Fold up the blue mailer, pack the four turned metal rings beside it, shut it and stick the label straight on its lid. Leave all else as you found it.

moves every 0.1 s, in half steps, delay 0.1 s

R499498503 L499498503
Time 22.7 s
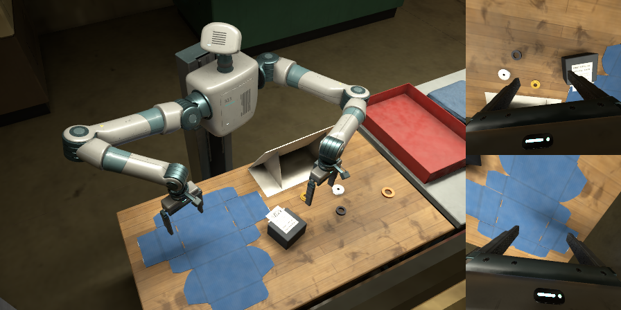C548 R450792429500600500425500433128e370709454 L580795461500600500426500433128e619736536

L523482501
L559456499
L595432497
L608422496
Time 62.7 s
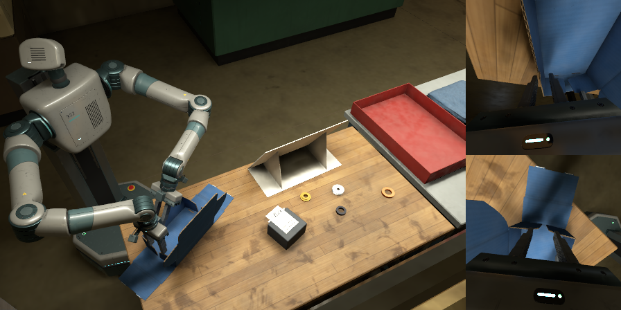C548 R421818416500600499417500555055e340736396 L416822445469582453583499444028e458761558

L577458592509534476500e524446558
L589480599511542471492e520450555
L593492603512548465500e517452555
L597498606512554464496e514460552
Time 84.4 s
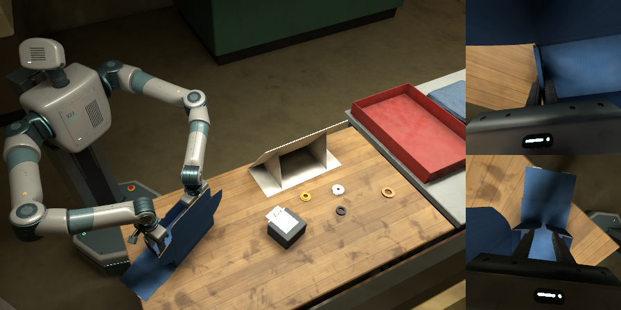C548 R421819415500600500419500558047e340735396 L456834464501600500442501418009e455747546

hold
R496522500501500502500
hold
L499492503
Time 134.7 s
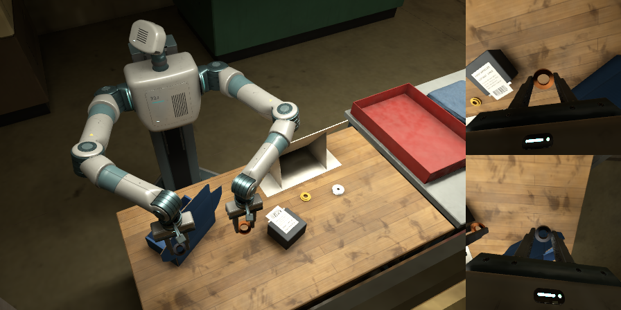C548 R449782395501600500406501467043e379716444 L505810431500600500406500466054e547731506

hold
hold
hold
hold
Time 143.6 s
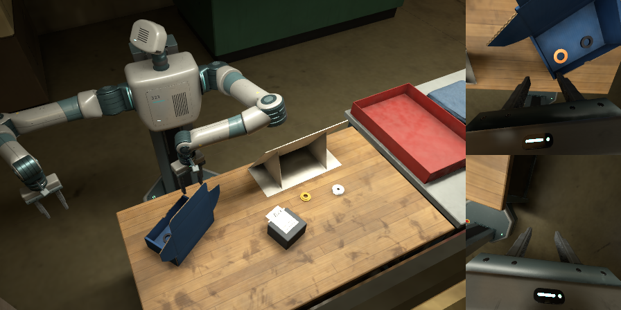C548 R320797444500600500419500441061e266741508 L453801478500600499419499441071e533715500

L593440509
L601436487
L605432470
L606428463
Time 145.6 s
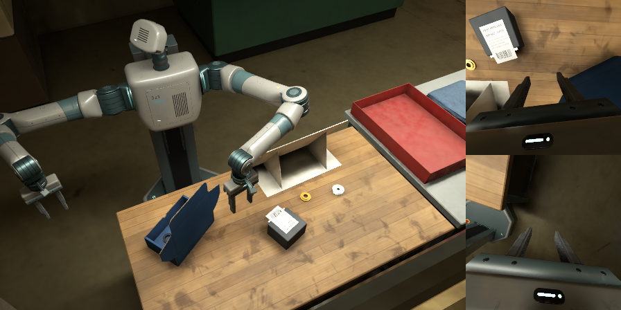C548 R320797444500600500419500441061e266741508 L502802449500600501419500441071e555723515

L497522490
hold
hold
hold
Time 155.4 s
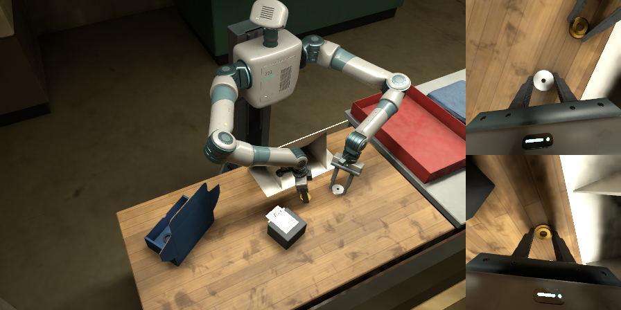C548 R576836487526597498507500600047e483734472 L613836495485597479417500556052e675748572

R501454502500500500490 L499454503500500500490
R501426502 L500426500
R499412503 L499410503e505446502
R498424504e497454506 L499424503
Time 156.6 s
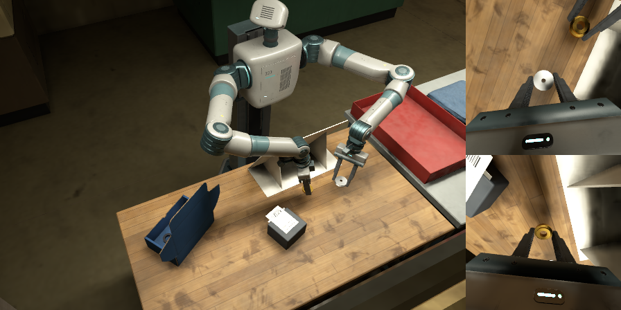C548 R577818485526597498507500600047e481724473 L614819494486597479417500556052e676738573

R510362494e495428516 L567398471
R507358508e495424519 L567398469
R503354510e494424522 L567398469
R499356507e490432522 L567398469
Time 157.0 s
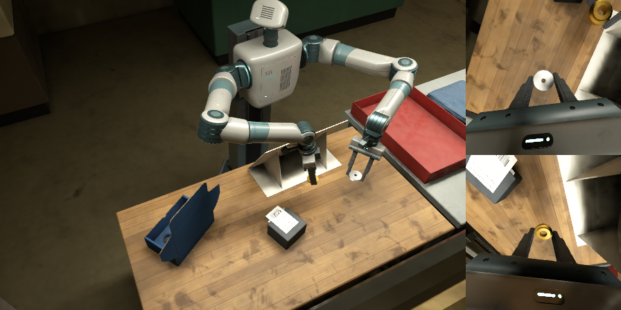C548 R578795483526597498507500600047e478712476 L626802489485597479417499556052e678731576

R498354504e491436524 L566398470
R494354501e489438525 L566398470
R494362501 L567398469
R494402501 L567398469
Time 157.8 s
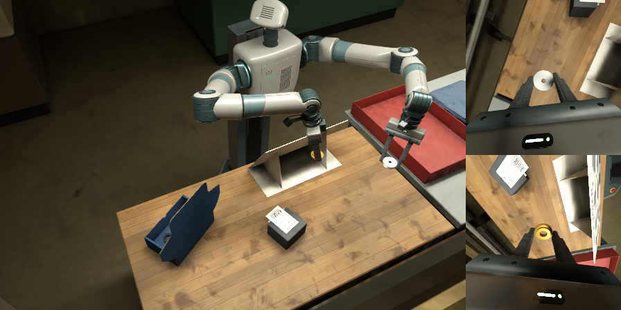C548 R578762483526597498507500600047e475695482 L649768477485597479417499556052e674717575

Le483486487
hold
hold
hold
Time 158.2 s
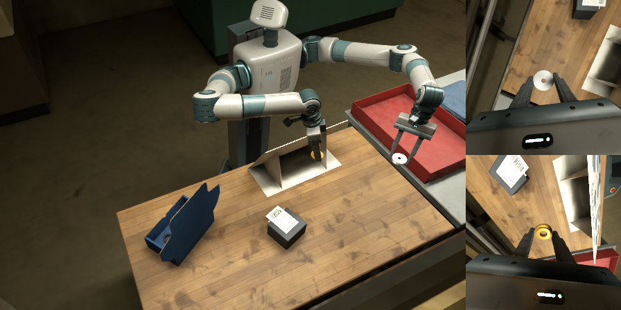C548 R578762483526597498507500600047e475696482 L653762475485597479417500556052e671712573

R499498503
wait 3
L497498502
hold
R499498503
hold
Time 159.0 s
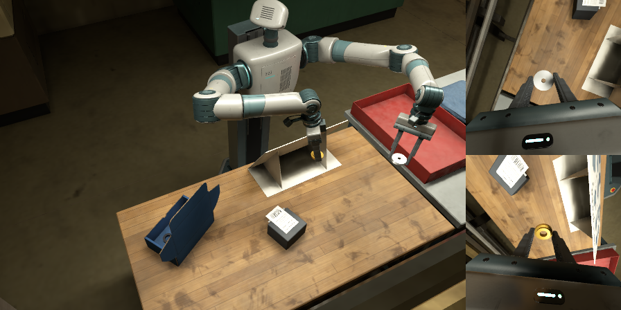C548 R578762483526597498507500600047e475696482 L653762475485597479417500556052e671712573

hold
B499499500
B498495501
R498498504 B496491503
B494486505
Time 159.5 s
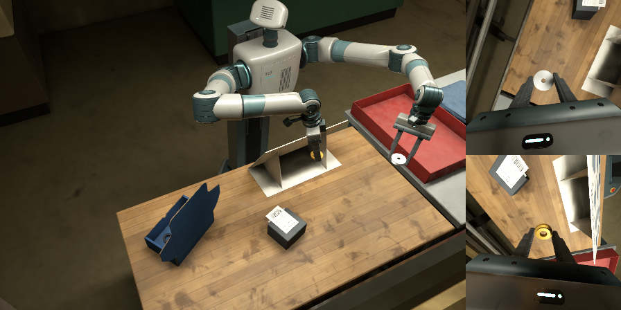C548 R577762484526597498507500600047e474696482 L652762475485597479417500556052e670712573

B491481506
B489476507
L497496502 B487472508
B485468510
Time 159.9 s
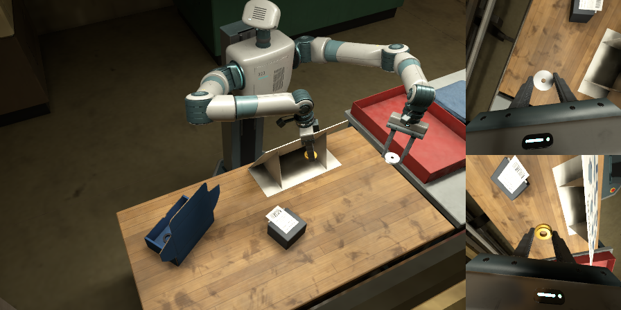C548 R570762484526597498505500600047e468696480 L645762477486597479416500554052e663712575

B483463511
B481459513
B480455514
B478452515
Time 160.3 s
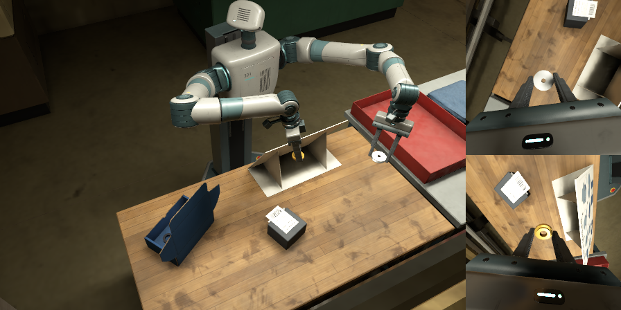C548 R557762483526597499501500600047e456696477 L633762479487597478414500551052e648712577

L497496502 B477449515
B475446516
B474442517
B473439519
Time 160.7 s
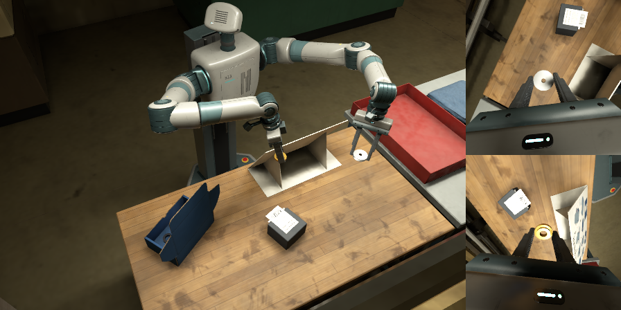C548 R539762482526597501497500600047e439696471 L615762481488597477412500547052e626712580

B472437519
B471436520
B470434520
B470433521
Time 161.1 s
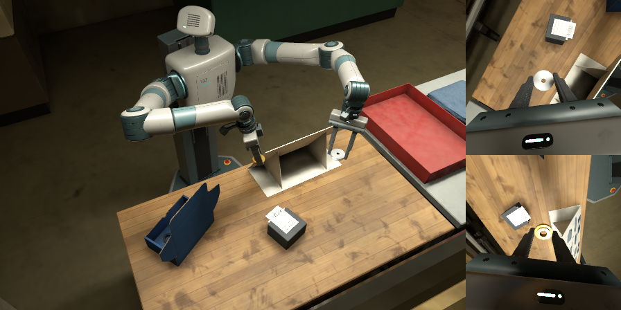C548 R518762479526597502491500600047e419696462 L594762483489597477409500542052e599712582

B469432521
B469431521
B469430521
B469431521
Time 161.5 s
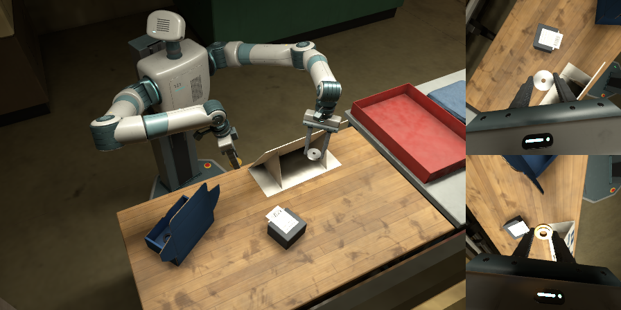C548 R495762475526597504485500599047e398696452 L570762483490597476407500536052e570712583

B469431521
B470432521
B470433520
B471435520
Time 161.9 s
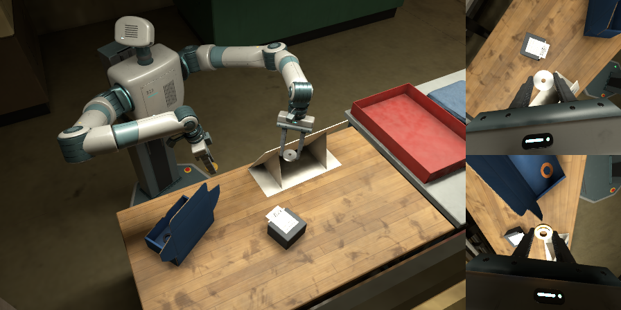C548 R472762469525597505478500598047e377696440 L547762482492597476405500530052e541712582

B471436519
B473438519
B473441518
B475444517
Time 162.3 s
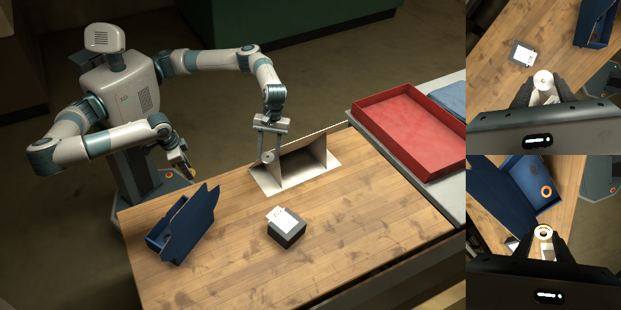C548 R452762462525597507473500596047e358696428 L526762480494597475403500525052e513712578

B476447516
B477450515
B478454514
B480457513
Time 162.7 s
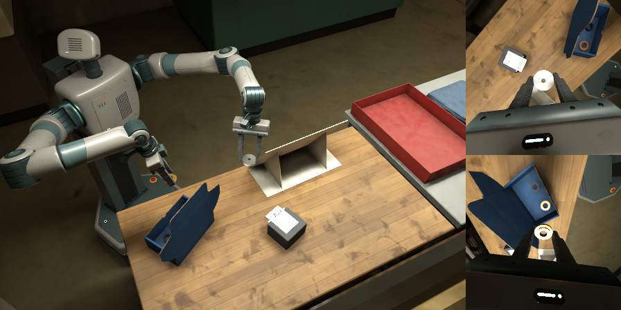C548 R435762456525597508468500595047e343696417 L508762477495597475402500520052e490712575

B483461512
B485465511
B486470510
B488474508
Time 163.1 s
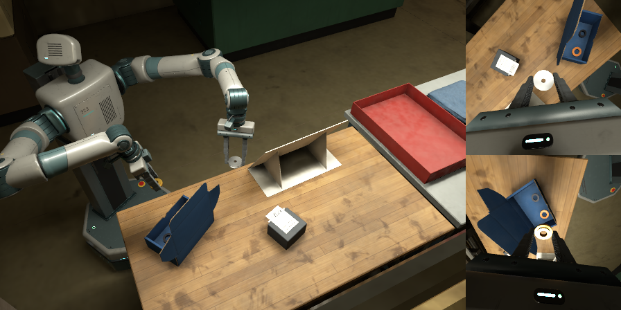C548 R423762450525597509465500594047e332696408 L496762474496597475401500517052e474712571

B490479506
B492484505
B494488504
B497493502
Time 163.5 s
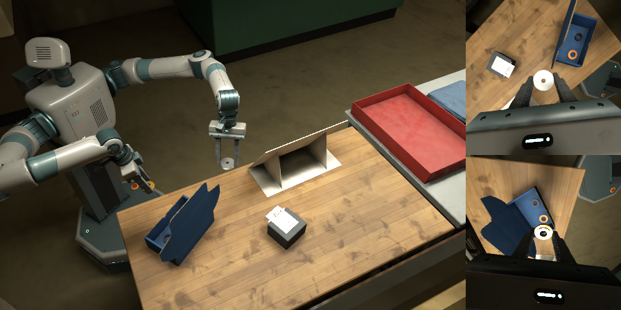C548 R417762448524597509463500593047e326696403 L489762473496597475401500515052e464712569

hold
hold
hold
hold
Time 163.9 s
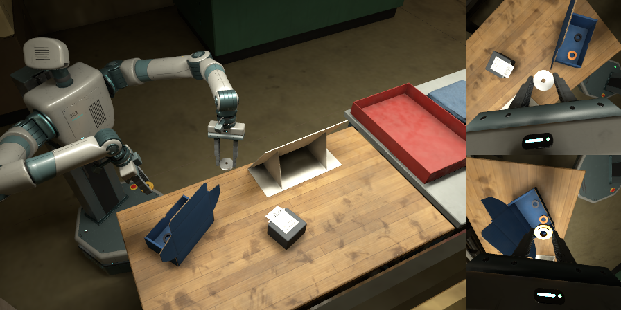C548 R417762448524597509463500593047e325696402 L489762472496597475401500515052e462712569

hold
hold
hold
hold
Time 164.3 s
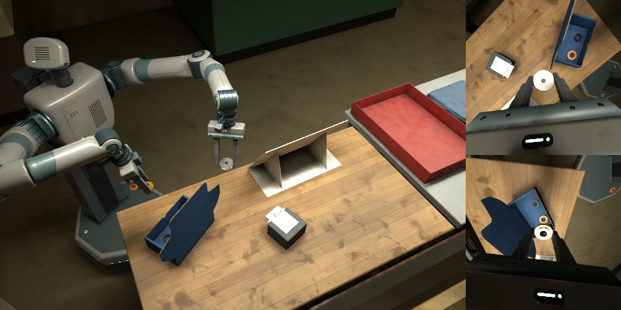C548 R417762448524597509463500593047e325696402 L488762472496597475401500515052e463712569

R512534484499520503500 L492498507500498500500
R527572466499542503500 L485496511500496500500
R540604452500560504500 L487496510
R549610449499566503500
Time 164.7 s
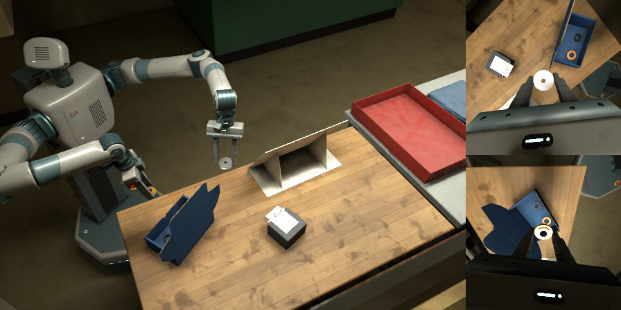C548 R419769444524597506477500597047e326697402 L487762473497597475401500513052e463712570

R552610450498568501500e561534511
R552610450497570499500e566534515
R550610451496570498500e567538517
R551610453498568497500e569548516
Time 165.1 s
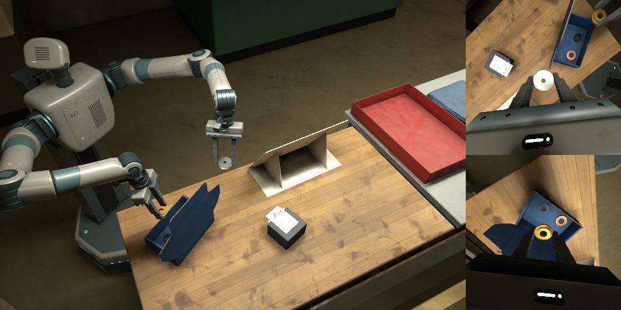C548 R428788435523597496517500599047e336703403 L487762473496597475401500513052e463712571

R547612457497560495500e566556515
R538616462497552495500e561562514
R525622475498536497500e552570510
R514624488e542574506
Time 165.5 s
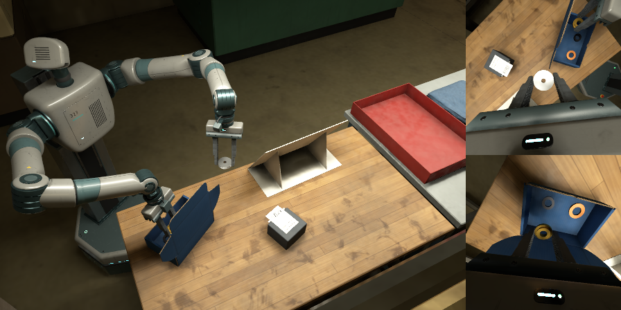C548 R436808428521597487549500587047e346711406 L487762474496597475401500513052e463712571

R504618495499508498500e534574504
R500608500e527570503
R498586501e524558505
R497566502 L494500501500498500500
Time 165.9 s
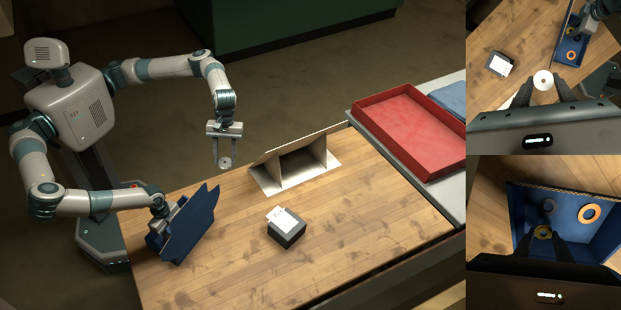C548 R438829426521597486554500584047e353723407 L487762474496597475401500513052e463712571

R498536501 L484512495500488500500
R497516502500500500518 L472526486502478499500
L462538482503470501500
R498494501 L458540478503468501500
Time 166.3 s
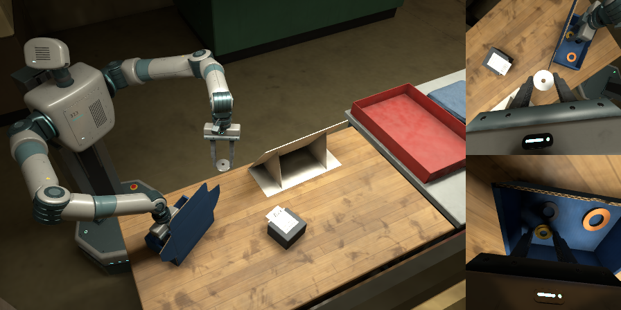C548 R437835426521597486554500584065e354728407 L484765472499597475400500505052e463713571

R498464501 L456542479503468501500
R498430501 L457542481501468502500
R499402503 L455542482501468502500e496504481
R497394502 L455540482500468500500
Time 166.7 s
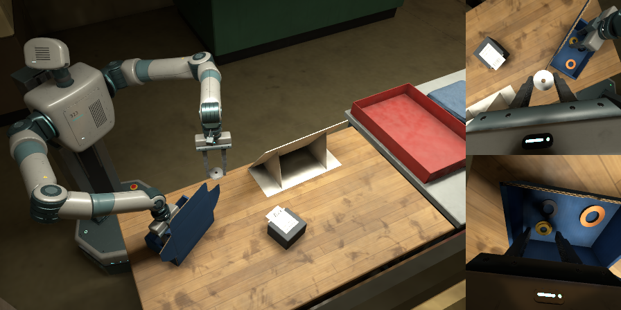C548 R438829426521597486554500584065e353726406 L477773468503597477401499486052e463714569

R497392502 L455540482502466499500
R495394498500496500495e478442501 L459540480502466499500
R474400483499472507500 L460542479500466500500
R451404466496444514494 L460542479500468500500
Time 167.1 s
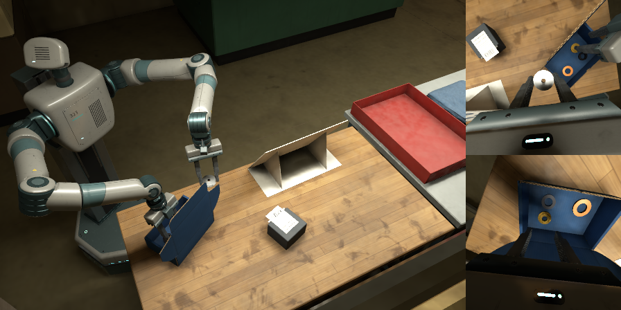C548 R437811426522597486553500585060e349716406 L470780465508597478406500466052e462714565

R428408451495424519500 L460544479500468500500
R422410448494416522496 L461544476500468500500
R431410447494414522500 L463544475499466498500
R450408452494412522496 L466546476499466498500
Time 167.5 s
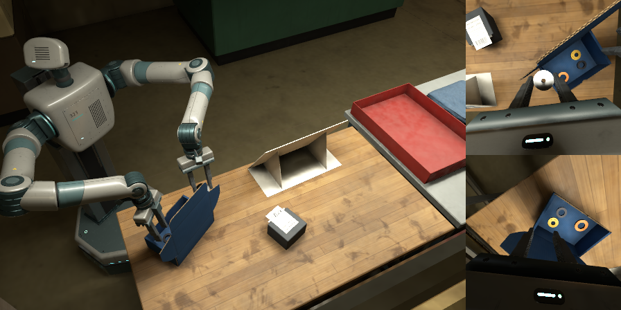C548 R426795418516598491513507599051e337708402 L464788461512597480414500449052e461716560

R481402462497412520500 L468546477499468498500
R510400469497412520497e528478521 L472546475497468499500e484516452
R538412469501412518500e560484533 L472546475497468499500
R555432464501410518500 L473546476497468499500
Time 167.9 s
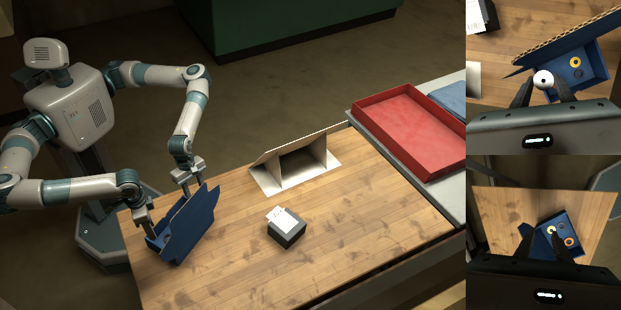C548 R423779411508600496462507592044e332705401 L459797456516597483426500433052e458718553

R565468449504410516500 L475548480497472499500
R567500439503414514500 L477552481497476499500
R548514450503440510500 L481552483499480498500
R525512475500468504500 L482558485499482498500
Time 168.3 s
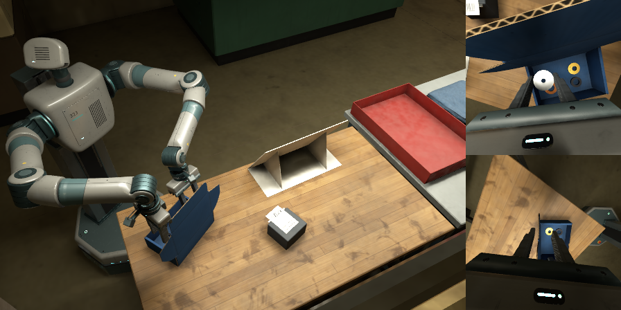C548 R434774402499600501421499561044e347707408 L455806452519597484438500422052e456722546

R505502493 L485576490499484498500e488546467
L487596494499488498500e490560471
L492606498e491568473
L497604499e493566479
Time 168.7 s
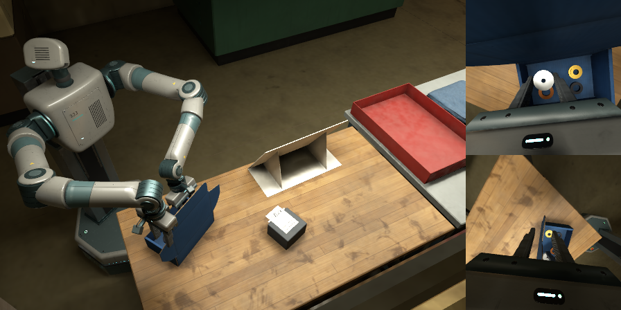C548 R436775400498600501416498554044e352709410 L453820450522597486445500416052e454728540

L499586503
L500564504
L498536504
L498514504498500501518
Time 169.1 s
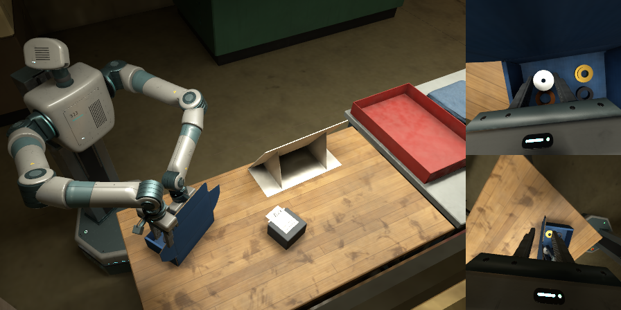C548 R436775400498600501416498554044e352709410 L453834449522597486445500416052e453738537

hold
hold
L501500502500500500500
L499492503
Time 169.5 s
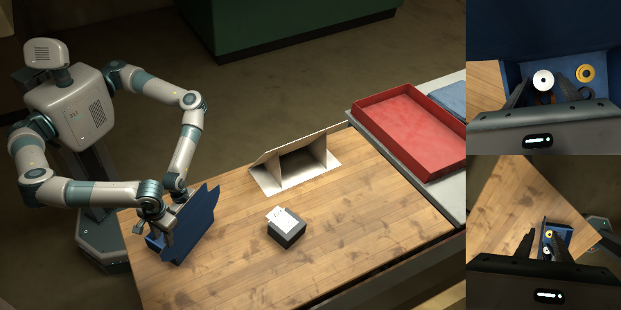C548 R436775400498600501416498555044e352709410 L452836449521597486445500416070e453740537

L499462503
L499428503
L499402503
L499394503e500438509
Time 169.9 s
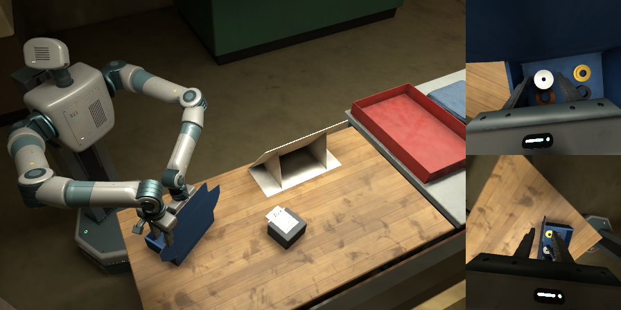C548 R436775400498600501416498555044e352709410 L452829450522597486445500416070e453737538

L498392504
R499498503 L499394507500504500494
L510402538501528502500
L522414575502556503492
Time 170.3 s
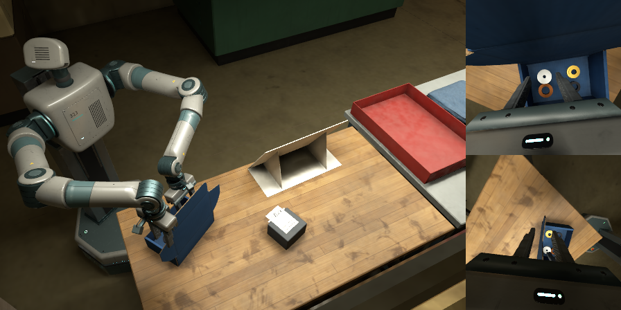C548 R436775400498600501416498555044e352709410 L452811450521597485444500417064e454726540

L531422604501578506500e555470637
L535426614501586506494e550478644
L534424609501590506500e539486634
L535420598501590506495e529492619
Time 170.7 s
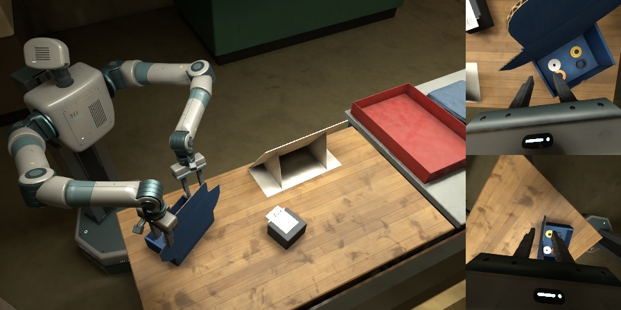C548 R436775400498600501416498554044e352710410 L458798466511597479414499448052e462719561

L541412571498590505500
L550404543496588505497
L562408513492588502500
L572422493488588502500
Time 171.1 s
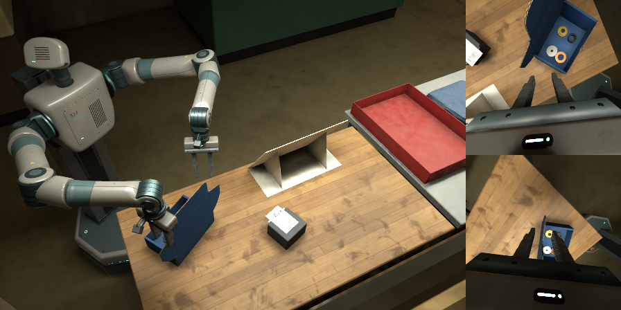C548 R436775400498600501416498555044e352709410 L465783477496597476400495498044e466718579

L588460480484588500500
L596496475481582499500e500570440
L575514483486560499500e499564441
Le498544464
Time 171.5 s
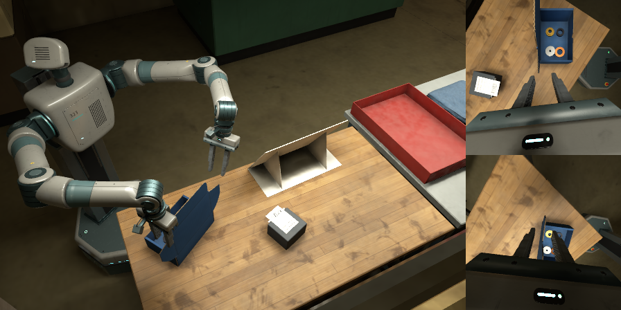C548 R436775400498600501416498555044e352709410 L480776474482594472412497547044e466723574

L512506500
hold
hold
hold
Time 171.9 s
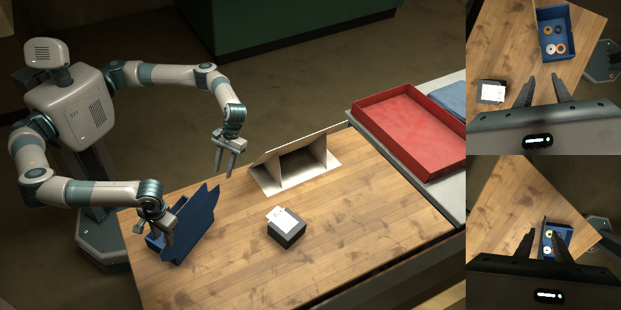C548 R436775400498600501416498555044e352709410 L484777474479594472416498554044e466728571

R491530505498498497495 L487530494497500495495
R486562508496498493492 L476558486495498491492
R483584507496498493500 L471580482495498491500
R490582503499500494500 L476576479
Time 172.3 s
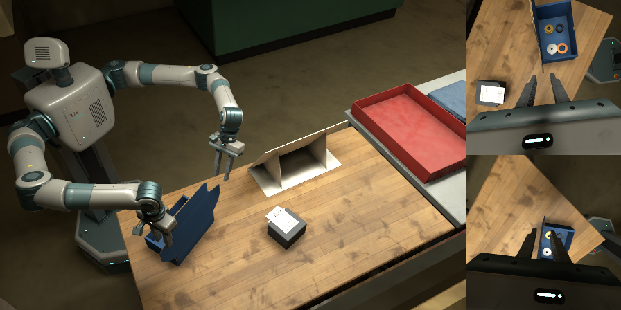C548 R435781400500600499416501554036e350711408 L482784472483594471416501554036e467730572

R495558503 L484554484
R499528503500500500464 L492528491500500500464
R499506503500500500500
hold
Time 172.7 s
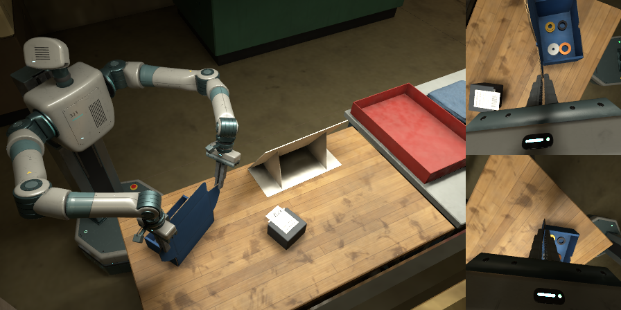C548 R434791400502600499416502554002e347716405 L479792469484594470416503554002e467736572

L498498504
R496498505500504500500 L496498505500496500500
R490498510502532499500 L481498511500470500500e504492523
R482498517502564499500 L466500517498440501500e508486546
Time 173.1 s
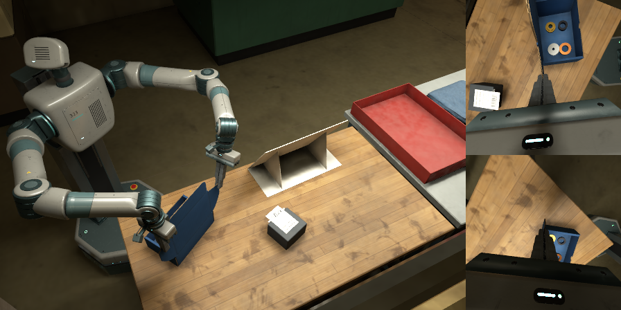C548 R434791400502600499417503555002e347716405 L479792470485594470415503552002e467736572

R481498523503586501500 L452500516498418501500
R483498526503592501500e500484504 L445500513498412501500
R486498528504592500500e501482506 L444500507499410503500
R487498530503590498500 L442502499497412502500
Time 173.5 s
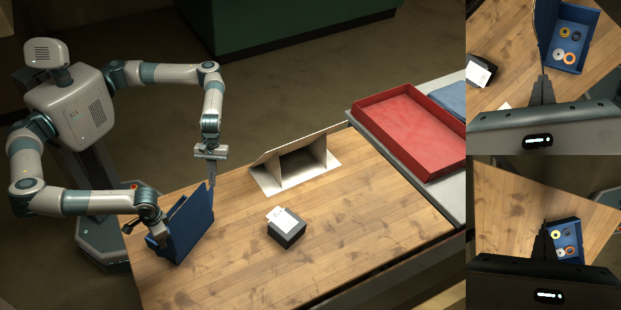C548 R431791404503600499451503587002e344714404 L472793472500594465400503509002e468733581

R488498532502590495500 L440502495495414498500e496494472
R489500534501590493500 L440504488492412498500e492496449
R493500536501592490500 L441506481491410496500e487500425
R495500535501594490500 L442506475489408497500e481500405
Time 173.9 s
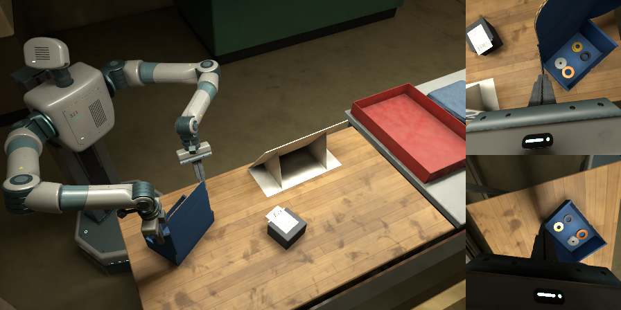C548 R430791409505600497502503600002e342710404 L462793471520592466410503457002e468730578

R497502536502594487500 L446508469486408496500e475502395
R496504534502590483500 L449512467484412493500
R489508529496564477500 L459518480480438486500
R482510524490534474500 L468522495481468479500
